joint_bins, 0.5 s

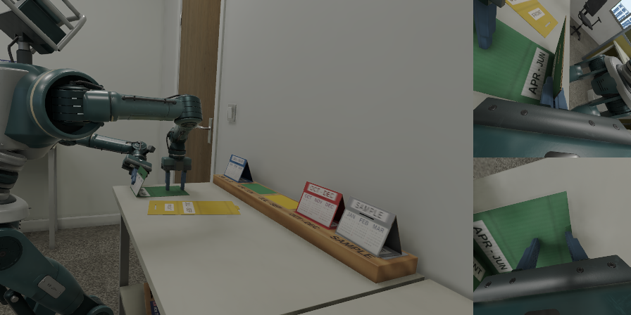R joints 92 26 -112 82 -84 69 -8, 513 -123 15, 0 1 -100, 89 -45 -1, 50. L joints 62 22 -79 72 -53 80 -66, 399 -19 34, -58 -65 -49, -81 42 40, 1. Torso joints 347. Base. Camera -370 -1051 340, 80 58 -15, 59 -80 7

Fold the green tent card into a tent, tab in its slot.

132 126 135 102 137 141 103 48 128 128 128 128 128 128 128 0 128 128 128 128
